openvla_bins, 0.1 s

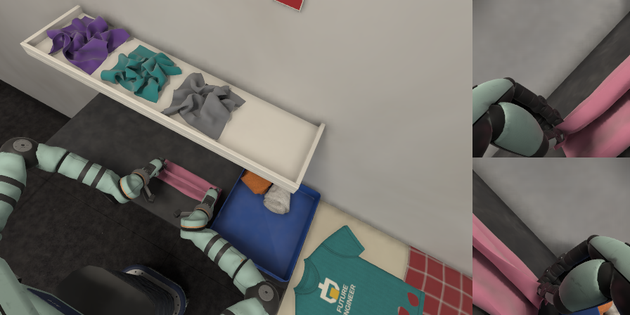R -90 147 975, 6 11 99, 47 -88 6, 0, tips 14 40 102, 17 46 105, 4 43 103. L -291 43 1002, 7 11 99, -46 88 -7, 0, tips 11 -38 102, 19 -45 105, 5 -45 104. Base. Camera 1776, 12 -45 -89

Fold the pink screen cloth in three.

127 131 130 128 128 128 0 128 128 128 128 128 128 128 128 128 127 130 129 128 128 128 0 128 128 128 128 128 128 128 128 128 128 128 128
